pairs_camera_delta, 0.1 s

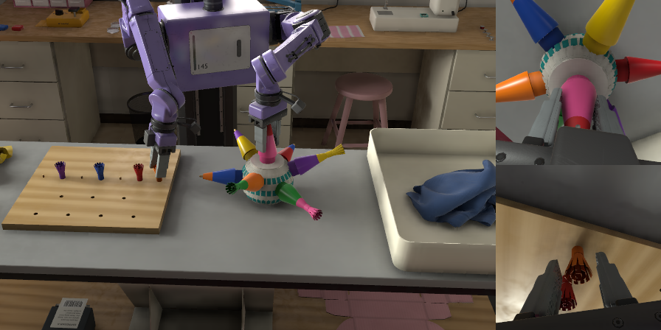R -249 10 1637, -18 87 46, 43 49 -76, 43. L 51 -57 1543, 0 85 53, 69 -38 61, 40. Base. Camera 940, 0 -85 -53

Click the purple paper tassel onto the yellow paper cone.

R: position x=+0 y=+0 z=+0 grip=-21 | L: position x=+0 y=+4 z=+2 rotation rx=+0.2 ry=-0.1 rz=-0.1 grip=-6 | base forward=+0 left=+0 turn_left=+0.0
